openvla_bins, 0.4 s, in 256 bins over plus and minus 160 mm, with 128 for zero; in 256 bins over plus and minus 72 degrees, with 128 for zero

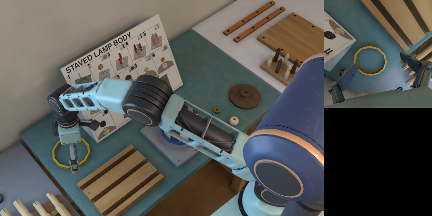R -293 151 1377, -5 63 77, 21 76 -61, 138. Base. Camera 2028, 1 -62 -78

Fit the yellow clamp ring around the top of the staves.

114 117 148 129 132 126 255 128 128 128
